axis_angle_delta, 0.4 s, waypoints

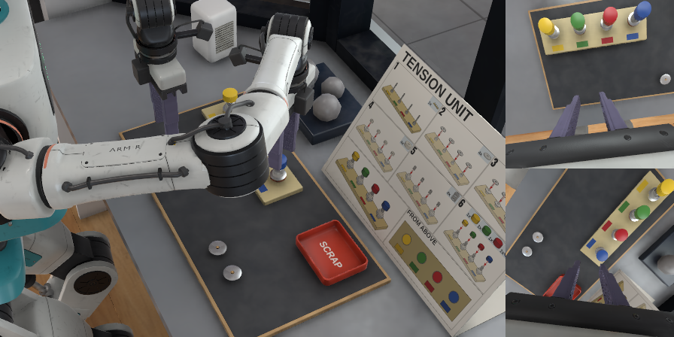R 511 -90 133, -1 0 -100, 75 66 -1, 42. L 336 57 124, 0 0 -100, 14 -99 1, 42. Base. Camera 164 -927 1066, 22 64 -73, 95 -32 1

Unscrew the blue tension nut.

right position: 0.6 3.4 -2.2; rotation: -0.01 -0.01 -1.00 47.6
left position: 0.0 0.0 0.0
base: 0.0 0.0 0.0
